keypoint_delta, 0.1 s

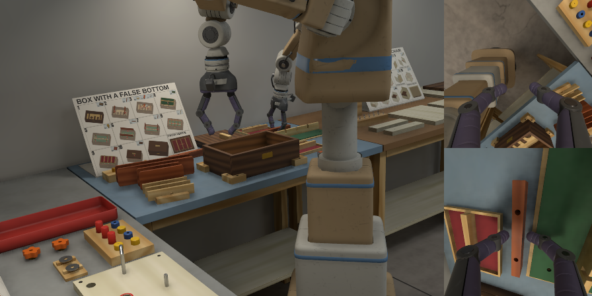R 197 536 2171, -14 97 20, 55 24 -80, 26, tips 0 -22 146, 0 21 146. L -22 306 1268, 0 100 0, -98 0 20, 34, tips 0 26 146, 0 -25 147. Base. Camera 1381, -2 27 96, 100 7 0

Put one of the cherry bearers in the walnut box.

R500499500497498503502500496t500500500i500501501 L500500500505500499496500501i500500500 B500500500
